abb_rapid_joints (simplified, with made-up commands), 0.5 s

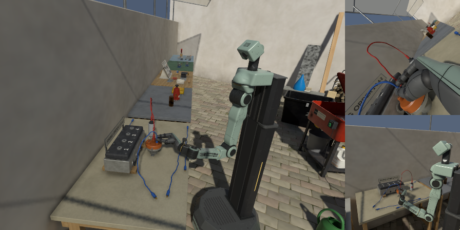R joints -15 -2 110 -86 -69 158, 616 -88 140, 96 -29 0, -28 -96 8, 5, tips 21 38 150, 32 60 150, 8 65 153, -14 51 68. Torso joints 593. Base. Camera 887 1122 870, -26 -88 -40, -96 27 4
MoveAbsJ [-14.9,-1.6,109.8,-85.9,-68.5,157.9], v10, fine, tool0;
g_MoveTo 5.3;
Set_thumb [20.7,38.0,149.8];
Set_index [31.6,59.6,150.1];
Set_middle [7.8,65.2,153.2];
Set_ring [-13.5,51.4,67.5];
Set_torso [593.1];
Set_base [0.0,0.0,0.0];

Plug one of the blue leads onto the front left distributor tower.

MoveAbsJ [-14.7,-0.9,109.0,-85.8,-68.3,158.0], v10, fine, tool0;
g_MoveTo 14.0;
Set_thumb [19.7,35.1,148.8];
Set_index [31.0,70.3,149.3];
Set_middle [8.0,79.5,152.3];
Set_ring [-13.5,48.4,76.7];
Set_base [-0.1,0.0,0.0];
